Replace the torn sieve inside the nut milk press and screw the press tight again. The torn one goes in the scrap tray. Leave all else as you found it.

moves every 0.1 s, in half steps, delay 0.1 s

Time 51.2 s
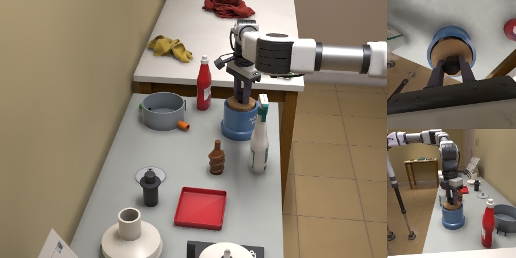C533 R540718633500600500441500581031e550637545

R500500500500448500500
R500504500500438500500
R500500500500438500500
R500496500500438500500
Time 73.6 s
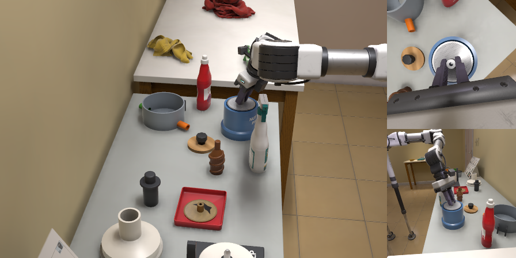C533 R540719633472592526568500573017e550635533

R500510500
R500510500
R502510501
R500510500
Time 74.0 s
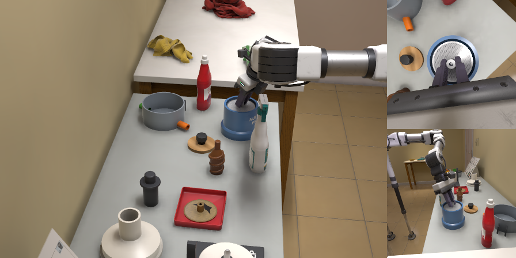C533 R540721633472592526568500573017e550637533

R500510500
R500512500
R500512500
R500510500
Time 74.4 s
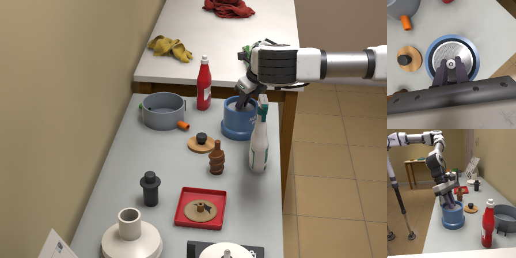C533 R540724633472592526568500573017e550638533

R500510500
R500510500
R500510500
R500512500
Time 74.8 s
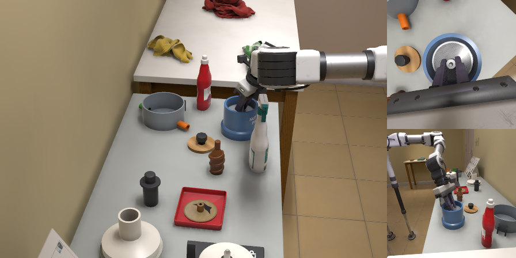C533 R540726634472592526568500573017e550640534

R500500500
hold
hold
hold
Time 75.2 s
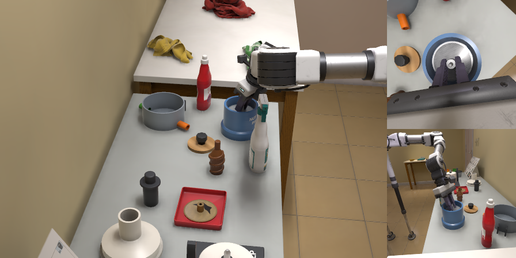C533 R540726634472592526568500573017e550640534

hold
hold
R500500500500500500516
hold
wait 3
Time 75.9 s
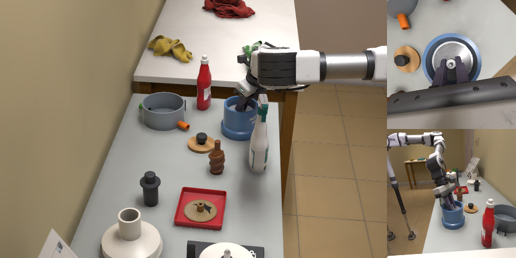C533 R540726634472592526568500573024e550640533

hold
R500496500
R500484500
R500468500500500500518
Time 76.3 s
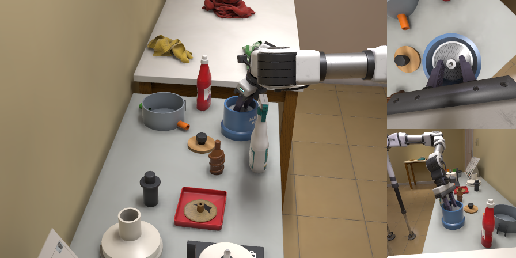C533 R540725634472592526568500573033e550640533

R500452500
R495448497
R481458488499496497500
R463476475501488494500
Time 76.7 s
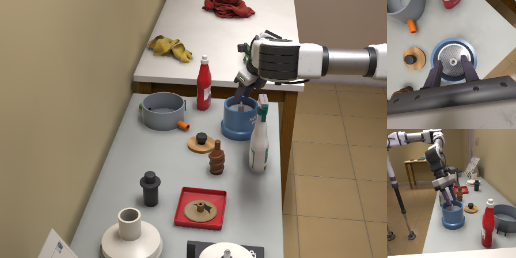C533 R539716633472592526568500573047e550635532

R437490460501478489500
R421502447502464483500
R417510443501448476500
R420520445500436473500
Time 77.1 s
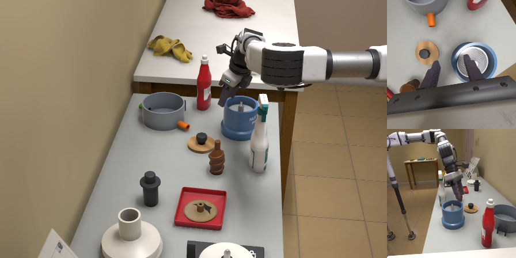C533 R525714624477595521551493586051e551634525

R433530451498432472500
R445540457495430473500
R461548467494428477500
R473552478492430480500
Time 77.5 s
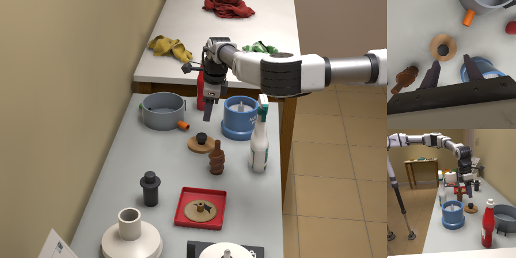C533 R511721614489599511500489599051e551640525

R486552484490434484500
R496544491489444486500
R497530496493462492500
R501518498496480496500
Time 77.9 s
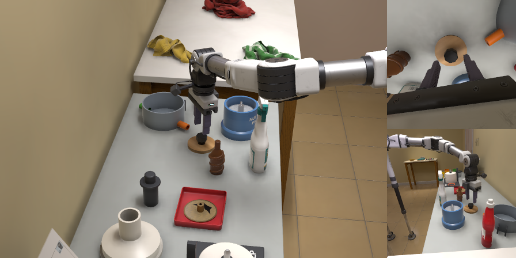C533 R509731611499600501455499589051e550647533

R501506498498492499500
hold
R500500500500500500500
hold
hold
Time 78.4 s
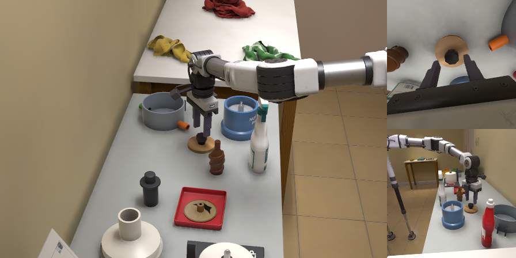C533 R509732611500600500450500586051e550648534

R500508500
R500520500
R499534502
R499540502
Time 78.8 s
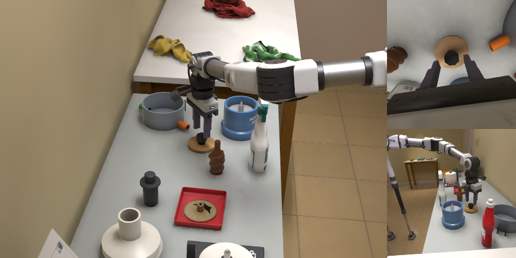C533 R509735611500600500450500587051e551649535

R500536500
R500526500
R502514501
hold
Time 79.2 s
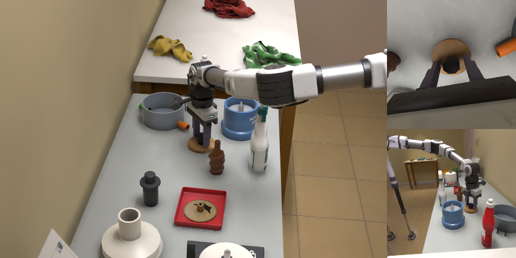C533 R508742611500600500450500587051e551653537

hold
R498500499500500500460
R498500499500500500460
R500500500500500500460
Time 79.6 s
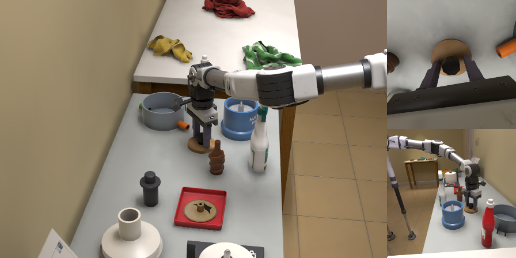C533 R508743611500600500450500587051e551654537

hold
R500498500500500500460
R500500500500500500465
hold
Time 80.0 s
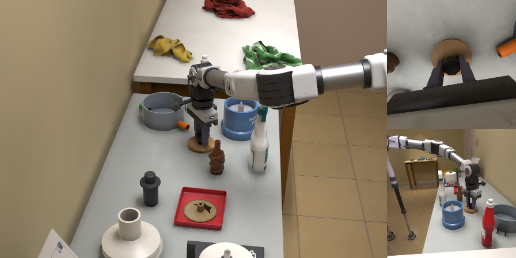C533 R509743611500600500450500587031e551654537

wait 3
R500486500
R500470500
R498442499500494500500
R501418503500486500500
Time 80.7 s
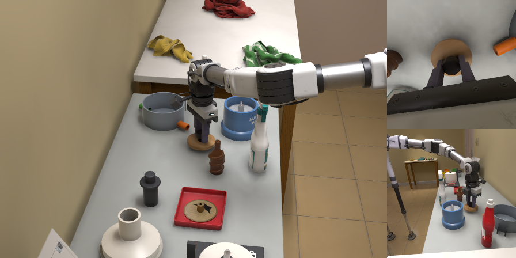C533 R509738611500600500450500586031e551652536

R513402511500472500500
R529404519500460500500
R549418536500452500500
R567436549500448500500
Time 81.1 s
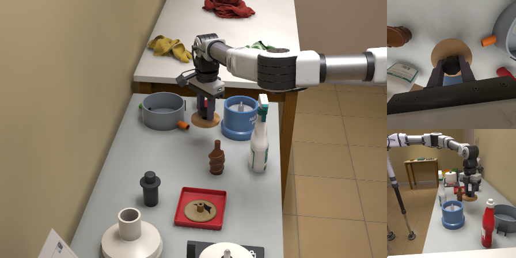C533 R513718614500600500431500572031e550641533

R581456558498446499500
R584470560498448499500
R581480558500458500500
R574488553500468500500
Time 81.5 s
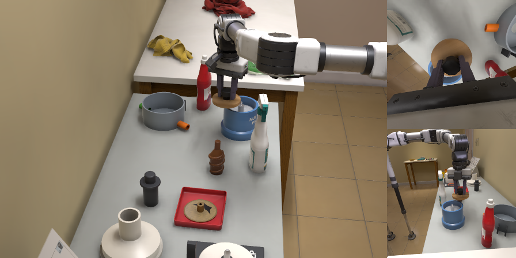C533 R530709626500600500409500541031e550634538

R553500537501480498500
R531514522
R513524509500498500500
R504526504
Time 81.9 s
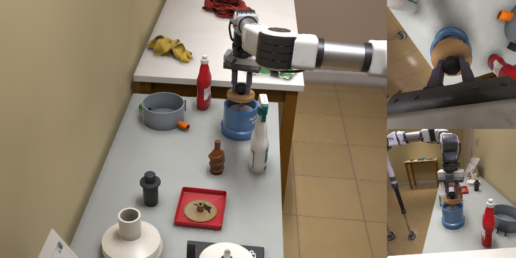C533 R540711633501600500405501530031e550633545

R500516500
R498506499
hold
R500500500
hold
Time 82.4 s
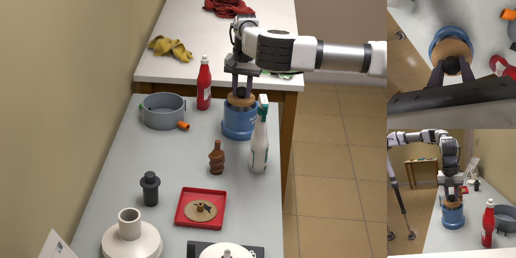C533 R540714633500600500405500530031e550635545

R501504498
R503508499
R503510499
R500510500
R500510500
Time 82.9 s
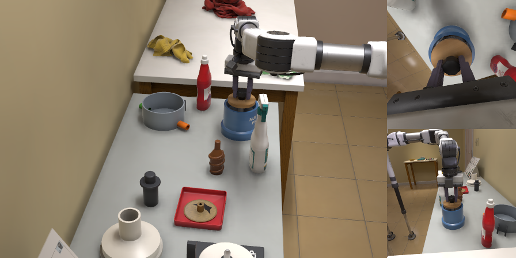C533 R541715633500600500405500530031e550636546

R500510500
R500510500
R500510500
R500510500
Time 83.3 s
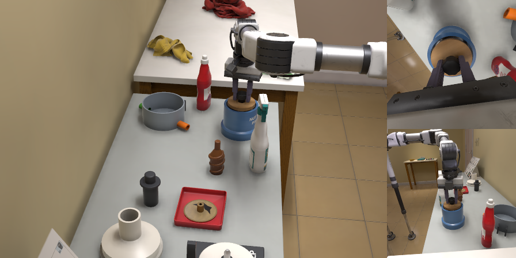C533 R540717633500600500405500530031e550637546

R500498500
hold
hold
hold
